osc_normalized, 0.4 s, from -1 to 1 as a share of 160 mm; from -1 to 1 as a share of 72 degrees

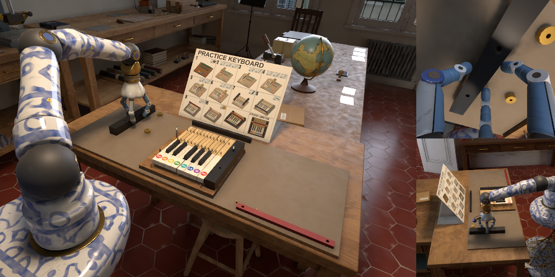R 564 231 44, 0 0 -100, -1 -100 0, 55, tips 0 -34 147, 31 18 147, -31 18 147. Base. Camera -170 -461 585, 75 37 -55, 47 -88 5

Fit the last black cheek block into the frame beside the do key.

[-0.002, -0.003, -0.002, 0.000, 0.000, 0.000, 0.54, 0.000, 0.073, -0.010, -0.015, -0.011, -0.004, 0.021, -0.010, -0.004, 0.000, 0.000, 0.000]
